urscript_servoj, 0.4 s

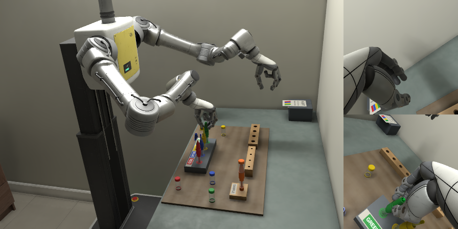R joints 50 49 -62 126 -148 76 -116, 490 -82 124, 2 1 -100, 94 34 2, 8, tips 16 34 134, 26 57 135, 7 60 135, -11 46 61. L joints 58 26 -46 94 30 -91 59, 740 61 258, 0 0 -100, -100 0 0, 28, tips 15 -29 134, 26 -72 136, 7 -73 135, -11 -44 71. Torso joints 851. Camera 770 -1354 793, -29 86 -42, 95 28 -10
servoj([0.8755, 0.8522, -1.0900, 2.1933, -2.5811, 1.3348, -2.0206]) # right
rq_move(234) # right
set_thumb([0.016, 0.034, 0.134]) # right
set_index([0.026, 0.057, 0.135]) # right
set_middle([0.007, 0.060, 0.135]) # right
set_ring([-0.011, 0.046, 0.061]) # right
servoj([1.0183, 0.4469, -0.8077, 1.6450, 0.5161, -1.5947, 1.0350]) # left
rq_move(187) # left
set_thumb([0.015, -0.029, 0.134]) # left
set_index([0.026, -0.072, 0.136]) # left
set_middle([0.007, -0.073, 0.135]) # left
set_ring([-0.011, -0.044, 0.071]) # left
set_torso([0.851])

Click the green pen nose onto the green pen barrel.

servoj([0.8588, 0.8439, -1.1047, 2.1722, -2.6074, 1.3118, -2.0225]) # right
rq_move(255) # right
set_thumb([0.018, 0.049, 0.130]) # right
set_index([0.023, 0.048, 0.132]) # right
set_middle([0.006, 0.054, 0.133]) # right
set_ring([-0.011, 0.046, 0.060]) # right
servoj([1.0193, 0.4458, -0.8081, 1.6402, 0.5169, -1.5922, 1.0336]) # left
set_thumb([0.015, -0.028, 0.134]) # left
set_middle([0.007, -0.072, 0.135]) # left
